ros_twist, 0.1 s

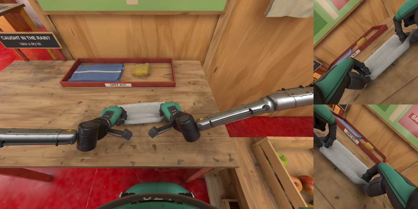R 428 -35 841, 25 8 -97, 93 27 26, 5, tips 17 36 124, 25 55 127, 6 56 126, -10 43 56, -22 42 51. L 406 159 841, 24 -3 -97, -96 10 -24, 0, tips 18 -45 123, 26 -61 125, 5 -57 123, -10 -41 58, -21 -41 52. Base. Head 0 46. Camera 120 0 1318, 62 0 -78, 0 -100 0

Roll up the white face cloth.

right_twist: {linear: {x: 0.071, y: 0.008, z: 0.119}, angular: {x: -0.17, y: 0.53, z: 0.00}}
right_gripper: {position: 0.000}
right_thumb: {thumb_x: 0.000, thumb_y: 0.000, thumb_z: 0.000}
right_index: {index_x: 0.000, index_y: 0.000, index_z: 0.000}
right_middle: {middle_x: 0.000, middle_y: 0.000, middle_z: 0.000}
right_ring: {ring_x: 0.000, ring_y: 0.000, ring_z: 0.000}
right_little: {little_x: 0.000, little_y: 0.000, little_z: 0.000}
left_twist: {linear: {x: 0.071, y: 0.010, z: 0.108}, angular: {x: 0.00, y: 0.52, z: 0.00}}
left_gripper: {position: 0.000}
left_thumb: {thumb_x: 0.000, thumb_y: 0.000, thumb_z: 0.000}
left_index: {index_x: 0.000, index_y: 0.000, index_z: 0.000}
left_middle: {middle_x: 0.000, middle_y: 0.000, middle_z: 0.000}
left_ring: {ring_x: 0.000, ring_y: 0.000, ring_z: 0.000}
left_little: {little_x: 0.000, little_y: 0.000, little_z: 0.000}
cmd_vel: {linear: {x: 0.000, y: 0.000}, angular: {z: 0.00}}
head: {pan: 0.00, tilt: 0.00}
